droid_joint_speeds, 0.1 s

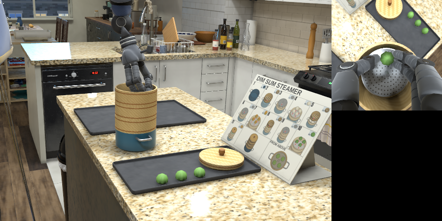R joints 112 36 -128 123 -74 -18 -62, 697 -287 216, 30 -28 -91, -56 -82 6, 32, tips 0 -28 177, 15 26 178, -15 27 178. Torso joints 917. Base. Camera 501 -1705 583, 18 94 -29, 98 -18 3

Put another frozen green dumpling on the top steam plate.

[0.07, 0.01, 0.03, 0.04, -0.05, 0.07, 0.02, 0.79, 0.000, 0.000, 0.000, 0.000, 0.000, 0.000, 0.000, 0.000, 0.000, 0.002, 0.000, 0.000, 0.00]
